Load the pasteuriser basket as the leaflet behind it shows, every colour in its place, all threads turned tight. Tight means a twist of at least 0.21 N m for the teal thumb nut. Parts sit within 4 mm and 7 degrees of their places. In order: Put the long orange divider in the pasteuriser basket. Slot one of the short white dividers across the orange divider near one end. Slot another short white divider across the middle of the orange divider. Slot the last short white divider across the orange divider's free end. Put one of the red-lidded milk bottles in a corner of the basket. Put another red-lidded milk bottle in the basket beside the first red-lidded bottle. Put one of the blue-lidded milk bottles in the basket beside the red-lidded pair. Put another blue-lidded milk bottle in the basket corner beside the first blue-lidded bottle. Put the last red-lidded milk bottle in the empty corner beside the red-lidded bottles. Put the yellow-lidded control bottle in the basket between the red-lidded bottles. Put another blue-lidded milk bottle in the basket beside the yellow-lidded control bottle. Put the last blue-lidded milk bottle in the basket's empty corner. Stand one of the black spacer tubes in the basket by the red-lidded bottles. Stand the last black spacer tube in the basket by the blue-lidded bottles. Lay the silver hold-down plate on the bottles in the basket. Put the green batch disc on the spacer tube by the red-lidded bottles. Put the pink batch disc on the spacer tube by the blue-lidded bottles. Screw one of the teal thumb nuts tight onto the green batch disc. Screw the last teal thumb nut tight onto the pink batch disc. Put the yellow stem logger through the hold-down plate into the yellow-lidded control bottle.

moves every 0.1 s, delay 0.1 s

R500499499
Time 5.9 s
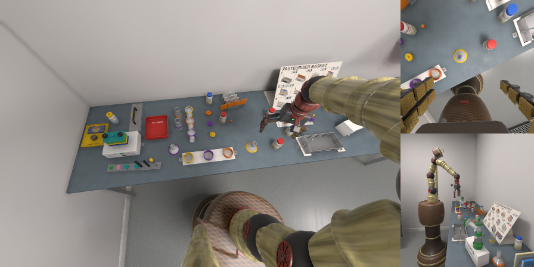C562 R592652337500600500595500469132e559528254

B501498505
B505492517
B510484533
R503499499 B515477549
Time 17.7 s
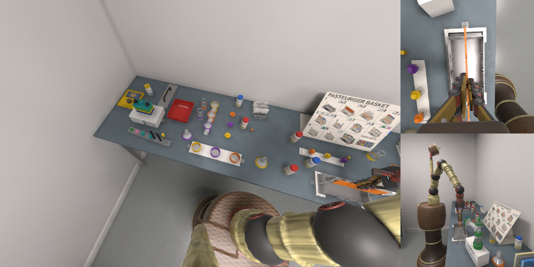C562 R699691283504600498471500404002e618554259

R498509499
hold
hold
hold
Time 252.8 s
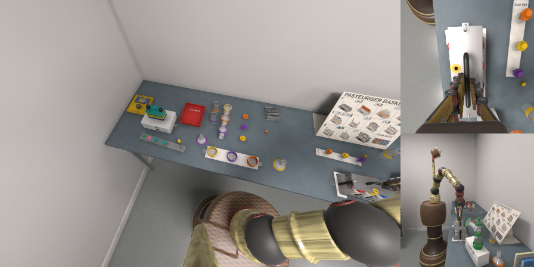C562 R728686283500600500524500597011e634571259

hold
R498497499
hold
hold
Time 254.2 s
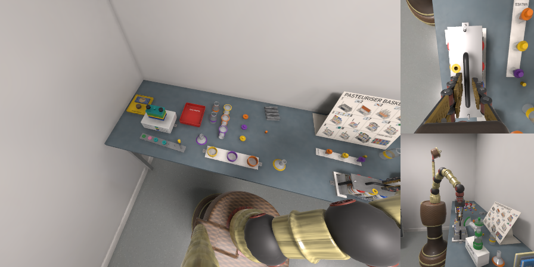C562 R728686283500600500524500597021e635572259

hold
R498486499
R495475500500500500515
R482471503
R464478508
R450486512
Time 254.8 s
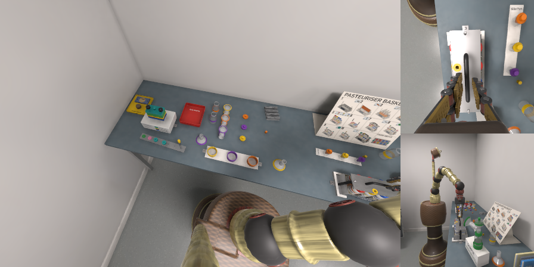C562 R725679284500600500524500597021e631567258

R444492513
R442497514
R442498514
R441498514
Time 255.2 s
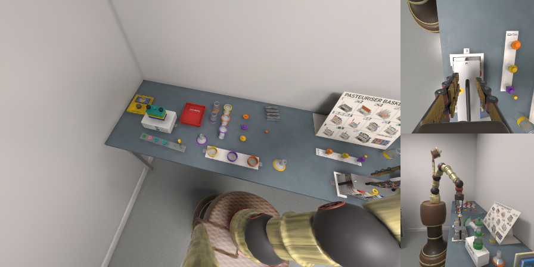C562 R705675289501600500524500597036e617554259

R441497514
R442496514
R441497514
R442497514
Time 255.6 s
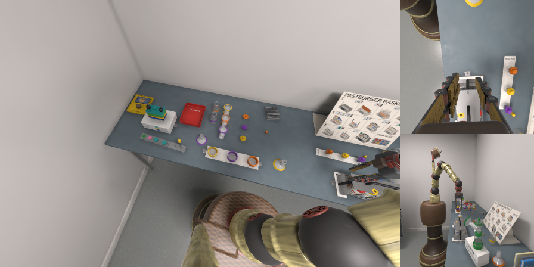C562 R682675295501600500524500597036e602545260

R441497514
R442497514
R441497514
R442497514
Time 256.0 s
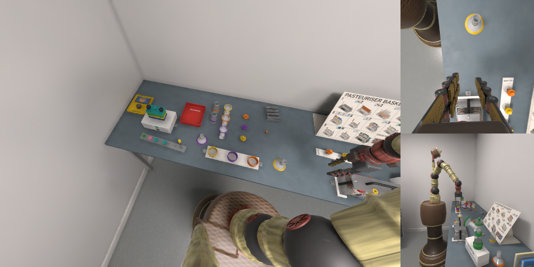C562 R658674301501600500524500597036e587539258

R442496515
R442497515500500501500
R441497514
R442497514
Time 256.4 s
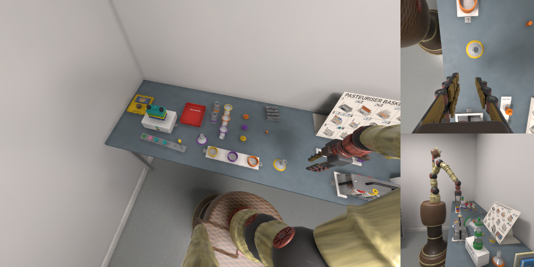C562 R635674307501600500524500597036e574535256

R442497514
R442497515
R442497515
R443497515
